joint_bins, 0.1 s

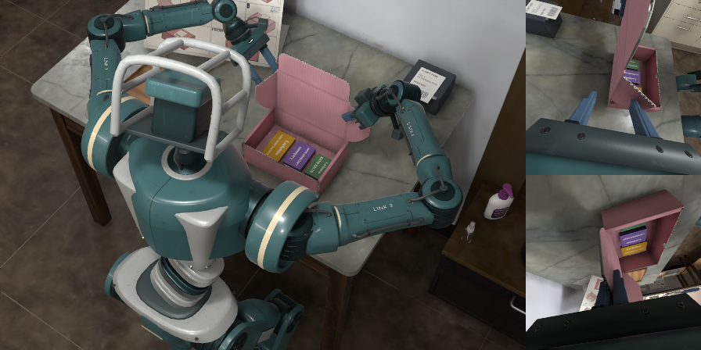R joints 86 46 -88 90 -62 62 -52, 512 -111 179, 2 64 -77, -100 3 1, 3. L joints 90 48 -93 87 126 -64 -63, 512 134 184, -3 -66 -75, -100 5 0, 58. Torso joints 346. Base. Camera -570 -594 1569, 48 33 -82, 55 -83 -1

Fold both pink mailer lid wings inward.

127 128 128 128 128 128 128 0 123 127 131 130 133 135 125 116 129 128 128 128
